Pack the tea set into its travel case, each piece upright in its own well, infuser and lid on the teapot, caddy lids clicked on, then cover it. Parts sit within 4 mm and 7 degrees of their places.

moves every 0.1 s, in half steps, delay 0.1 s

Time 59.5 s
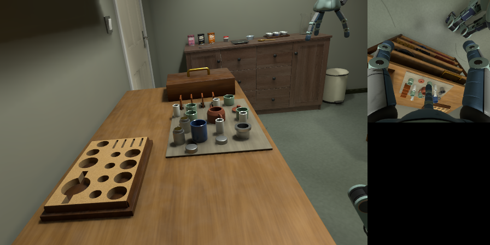C524 R639538523501600500488500401142t500418647i571541647m429541647e679443455

hold
B503500501
B513499504
B525497507
B537496510
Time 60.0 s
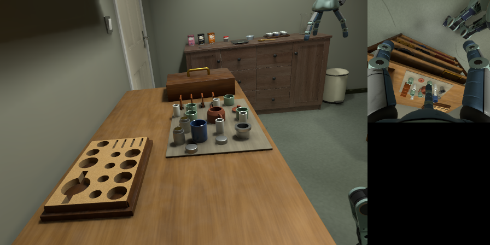C524 R634537524500600500489500401142t500418647i571541647m429541647e674443456

B548496513
B555496516
B561495518
B563494518
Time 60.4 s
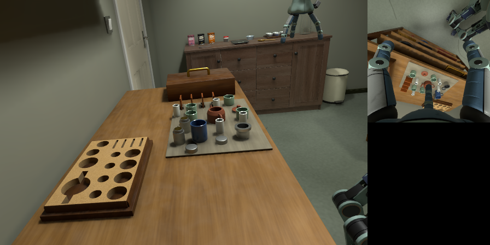C524 R607538525500600500493500400142t500418647i571541647m429541647e651443460

B563494518
B560495517
B556496516
B549496514
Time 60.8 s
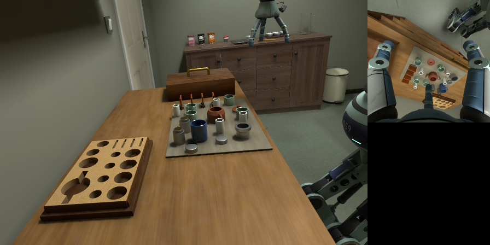C524 R575538526501600500499500400142t500418647i571541647m429541647e623443462

B540496511
B528497508
B516498505
hold
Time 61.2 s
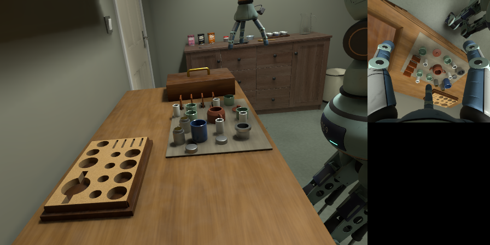C524 R560538526501600500501500400142t500418647i571541647m429541647e609443464

hold
R496498492t500502500i498499500m502499500 B500500500
R481500482t500509503i488493504m512493504
R461508465500504503500t500504500i496498500m504498500
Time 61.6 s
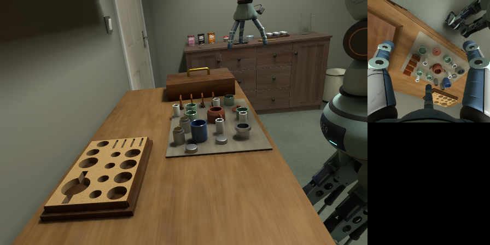C524 R559538524501600500501500400140t500421647i567539648m433539648e609443463

R450516448500506506500t500510503i486492504m513492504
R442522436499508507500t500526503i467481502m533481502
R434526429499510507500t500500499i501501498m499501498
R430528428499510507500t500494496i509505495m491505495
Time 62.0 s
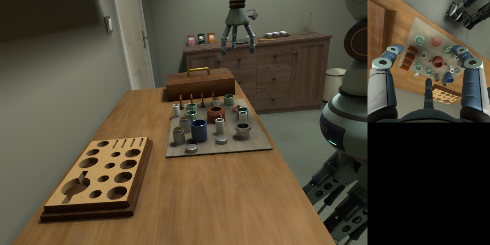C524 R546542511496600500495500400094t500439651i545526651m455526651e607443461

R430528425498510509500t500495498i506504498m494504498
R431528427498510509500t500521500i474485498m526485498
R431528427498510509500t500508500i495497500m505497500
R431528427498510509500t500497498i508504498m492504498
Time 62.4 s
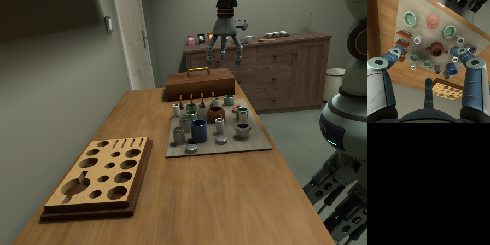C524 R530548495491600501488499401085t500444649i541524649m459524649e602444459

R431528427498510509500t500493498i514508498m487508498
R431528427497510510500t500496499m493504498
R430526428497510510500t500502500i500500499m500500499
R430528428498510509500
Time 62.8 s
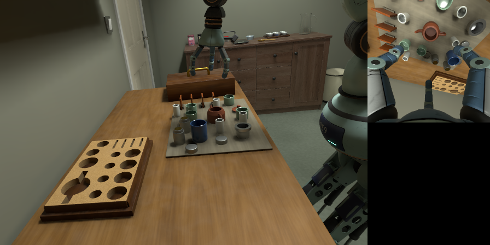C524 R515554479485599500480497402110t500436647i555531647m446531647e595448457

R430530428498510509500t500505500i497498500m503498500
R431530427497510510500t500507499i495497500m505497500
R433528428497510510500t500522498i474485498m526485498
R431528429498510509500t500507500i489494500m511493500
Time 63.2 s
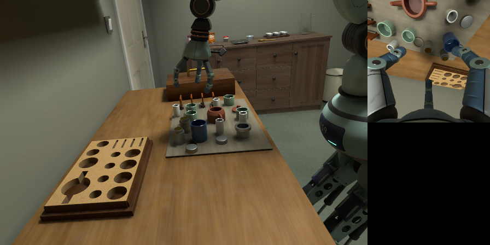C524 R499561463479598501473495404090t500447646i546526647m454526647e585453454

R430528428498510509500t500494500i505503499m495503499
R431528427497510510500i514508500m486508500
R433530428497508510500
R433530428495508509500
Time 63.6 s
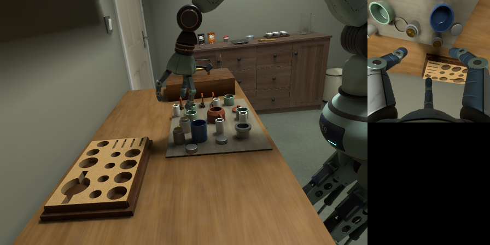C524 R484567448473596501466492406099t500442646i550529647m450528647e574461449

R431530427496510507500
R430530428498510509500
R433532428497510510500
R433532428495508509500
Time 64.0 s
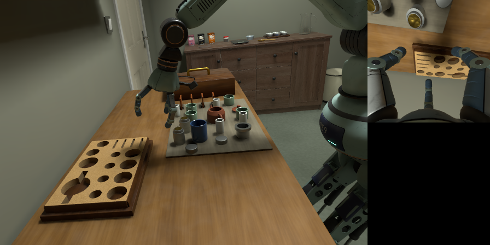C524 R469573432468595501460487409101t500441646i551529647m449529647e563472442

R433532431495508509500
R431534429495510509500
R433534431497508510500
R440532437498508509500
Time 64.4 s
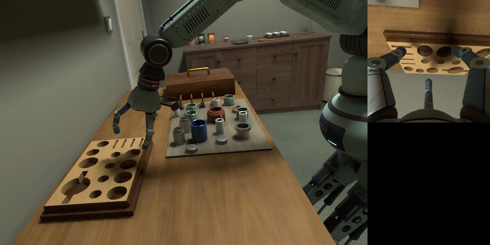C524 R453580416462593501455483413101t500441646i551529647m449529647e554488434

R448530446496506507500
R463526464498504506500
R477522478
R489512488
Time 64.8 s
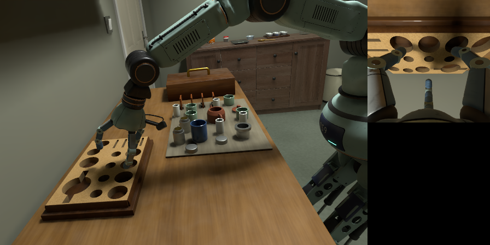C524 R445586407459591502452480415101t500441646i551529647m449529647e549501428

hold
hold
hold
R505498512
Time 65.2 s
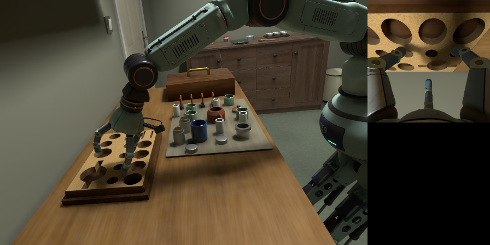C524 R444587407459591501452480415101t500441646i551529647m449529647e549502428

R512498529
R522498545
R528498557
R524498549
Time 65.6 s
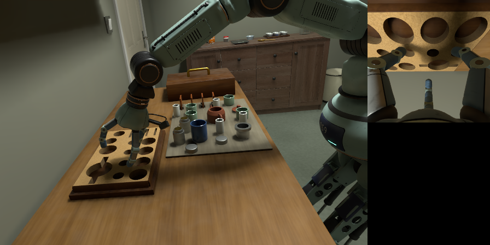C524 R449586416459591501452479415101t500441646i551529647m449529647e551494433

R517498535
R509498518
hold
hold
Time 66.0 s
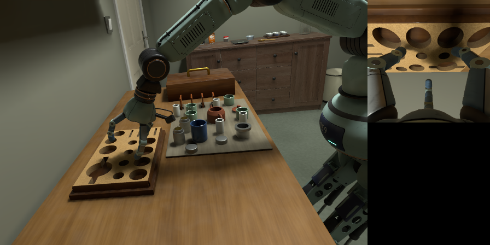C524 R451586420459591501452480415101t500441646i551529647m449529647e552490435

hold
R511506517
R521510534
R515506526
R506502508
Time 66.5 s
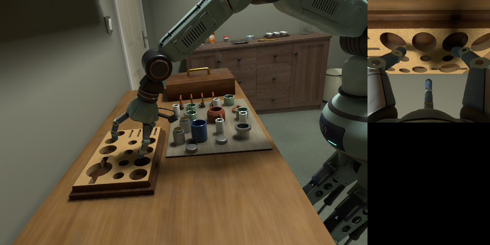C524 R454587425459591501452479415101t500441646i551529647m449529647e553487438

hold
hold
R500510500
R500520500
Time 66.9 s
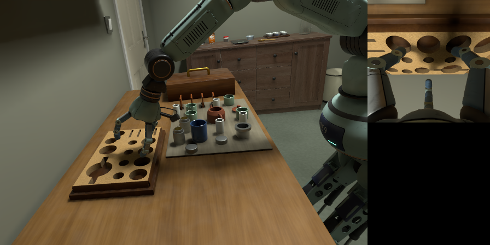C524 R454587425459591501452480415101t500441646i551529647m449529647e553488438

R498524499
R500522500
R500518500
R500514500
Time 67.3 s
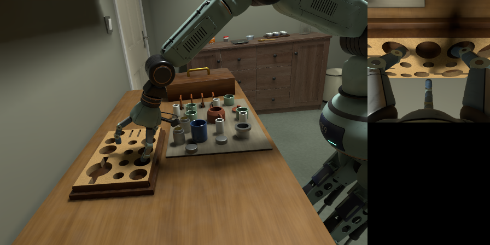C524 R454592425459591501452480415101t500441646i551529647m449529647e552490437

hold
hold
Rt500508500i495497500m505497500
Rt500513500i490494500m511494500
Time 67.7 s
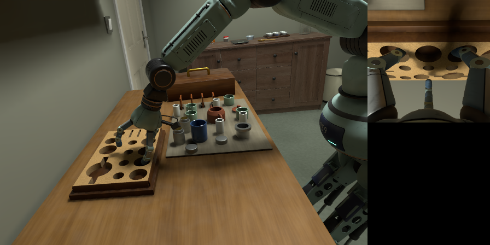C524 R454594425459591501452480415101t500442646i551529647m449529647e552491437

Ri490494500
Rt500499500i497499500m503499500
Rt500505499i492495499m508496499
Rt500514498i482489497m517490497
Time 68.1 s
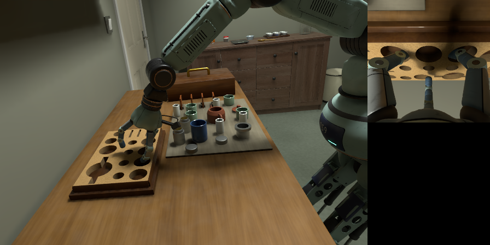C524 R454594425459591501452480415084t500449647i543525647m458524647e552491437

R500502497t500519497i478486495m521487495
R499500489m515491496
R496500473t500524495i476483493m512493496
R496500455t500519497i483486496m501500500
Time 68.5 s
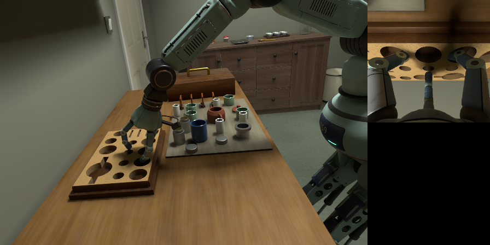C524 R454594424459591501453480414065t500451646i539525646m478512642e552491436

R496498442t500515499i490488498m494504503
R496498436t500512499i495488499m489507504
R495498431497500500500t500510499i499489499m489506503
R495500428t500510500i500491500m491505502
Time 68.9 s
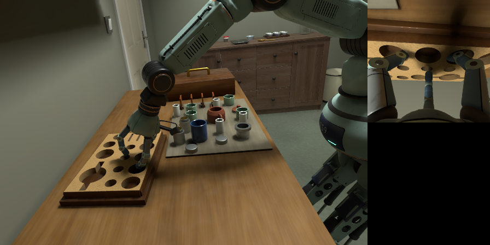C524 R453594413459591502452481414069t500449647i536526646m473516645e551495430

R495500428t500510500i501494500m493504501
R496502426t500515499i498492499m501500500
R497502429t500524496i490487497m510494497
R496502426t500532494i482482494m519489494
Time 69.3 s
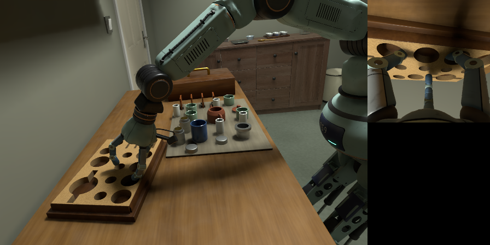C524 R452594399459591502452480414074t500447647i537523647m467519646e551500423

R496502426t500532494i481480493m517490494
R501502428t500525496i487480495m506496498
R508500431t499519498i495480497m494503503
R527500439t499515498i498484498m488507504
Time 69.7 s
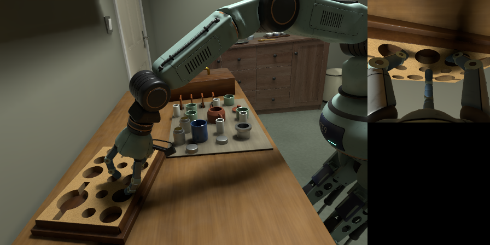C524 R452594385459591502452481414059t500450647i534526646m483510641e551507416

R544500451t499513499i500488499m487507504
R559500466t500511499i501490499m490506502
R567500483t500510499i501491499m492505501
R570502494t500508500i501492500m494504501
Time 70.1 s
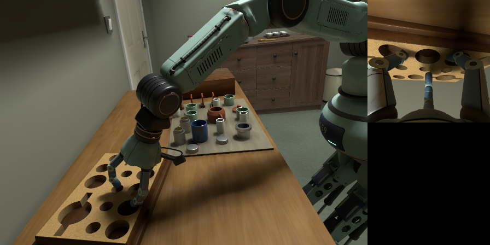C524 R461594377458591502452480414071t500450647i537527647m469518645e556497413

R571500497
R571500497t500512499i498486499m502499500
R572500498t500514498i496482498m506496499
R571500499i494481497m508495498
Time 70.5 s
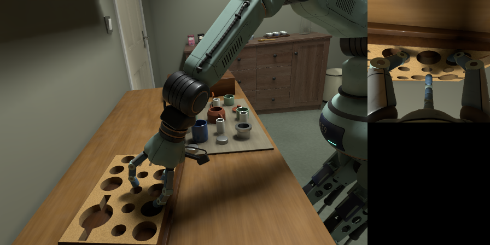C524 R475594376458591501452479415073t500452647i537529647m466520646e562486413

R571502499t500510498i496484498m503498499
R571502499t500508499i497487499m497502501
R571500499t500506499i498488499m494503501
R568500500t500505499i499489499m494503501
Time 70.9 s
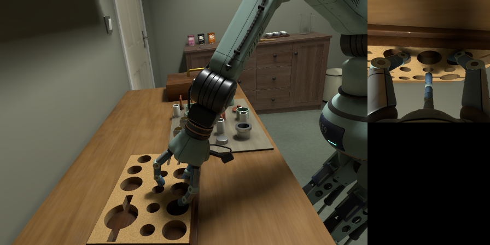C524 R488594376458591501453479415071t500453647i538529647m470518645e568478413

R562500500i499490500m495503501
R550500500t500504500i499491500
R540500499t500505499i499490499m499501500
R524502499500500497500t500509499i495485499m504498499
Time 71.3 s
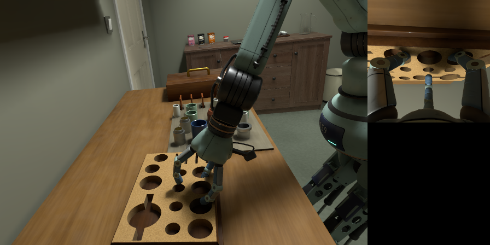C524 R499594376458591501453479415076t500453647i539529647m464521646e572473413

Rt500513498i491482497m509495498
Ri490481497m509495498
R504500501501500498500t500511498i493483498m504498499
Rt500508499i496486499m497501501
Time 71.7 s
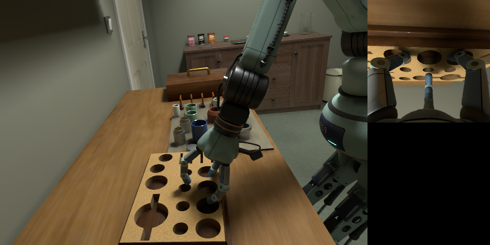C524 R501594376459591501452479415069t500453647i539528646m472516644e572473413

R502500501t500507499i497488499m494503501
Rt500505500i498492500m496502501
Rt500502500i499497500m501500500
Rt500499500i500501500m503499499
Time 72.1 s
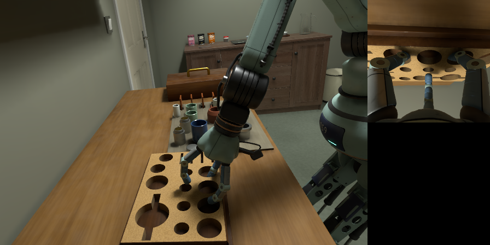C524 R502594376459591501452479414073t500452647i540529647m469518645e572473413

Rt500497500i502502500m501500499
Rt500495500i504502500m498501500
Rt500488500i512503500m483510501
Ri512501500m483510502
Rt500496500i508500500m486508501
